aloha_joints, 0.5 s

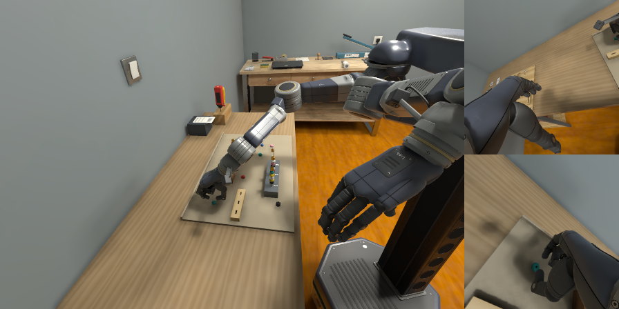R joints 16 80 -101 52 52 -59 73, 692 -142 828, 0 0 -100, 94 -35 0, 12, tips 17 28 106, 17 66 108, 7 43 74, -10 40 66, -21 39 60. L joints -49 97 60 116 -75 -99 -63, 442 230 1088, 0 0 -100, -100 0 0, 96, tips 15 12 123, 21 -106 124, 4 -106 125, -13 -107 122, -28 -104 102. Torso joints 541. Base. Camera 669 457 1402, -9 -83 -55, -98 15 -8
[-0.857, 1.686, 1.055, 2.033, -1.303, -1.720, -1.104, 1.00, 0.015, 0.012, 0.123, 0.021, -0.106, 0.124, 0.004, -0.106, 0.125, -0.013, -0.107, 0.122, -0.028, -0.104, 0.102, 0.273, 1.393, -1.759, 0.910, 0.905, -1.033, 1.276, 0.12, 0.017, 0.028, 0.106, 0.017, 0.066, 0.108, 0.007, 0.043, 0.074, -0.010, 0.040, 0.066, -0.021, 0.039, 0.060, 0.541, 0.000, 0.000, 0.000]

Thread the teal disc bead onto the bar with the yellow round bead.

[-0.857, 1.686, 1.056, 2.032, -1.303, -1.719, -1.104, 1.00, 0.015, 0.012, 0.123, 0.021, -0.106, 0.124, 0.004, -0.106, 0.125, -0.013, -0.107, 0.122, -0.028, -0.104, 0.102, 0.266, 1.364, -1.765, 0.888, 0.882, -1.010, 1.285, 0.12, 0.017, 0.028, 0.106, 0.017, 0.066, 0.108, 0.007, 0.043, 0.074, -0.010, 0.040, 0.066, -0.021, 0.039, 0.060, 0.541, 0.000, 0.000, 0.000]
